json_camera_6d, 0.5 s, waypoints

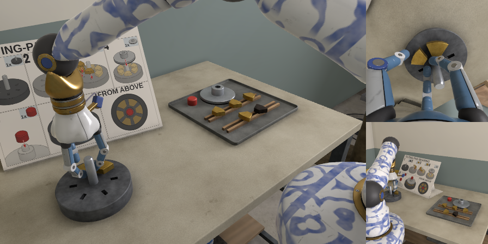R -210 99 650, 3 85 53, 69 36 -63, 35, tips 0 -49 147, 13 6 146, -11 7 147. Base. Camera 479, -3 -85 -53
{"arm": {"position": [-0.210, 0.099, 0.650], "rotation": [0.724, -0.384, 0.572, 0.689, 0.364, -0.627], "gripper": 0.035, "thumb": [0.000, -0.049, 0.147], "index": [0.013, 0.006, 0.146], "middle": [-0.011, 0.007, 0.147]}, "base": [0.000, 0.000, 0.000]}

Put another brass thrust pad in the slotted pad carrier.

{"arm": {"position": [-0.187, 0.018, 0.634], "rotation": [0.796, -0.342, 0.499, 0.604, 0.405, -0.687], "gripper": 0.034, "thumb": [0.000, -0.049, 0.147], "index": [0.012, 0.006, 0.147], "middle": [-0.011, 0.006, 0.147]}, "base": [0.000, 0.000, 0.000]}
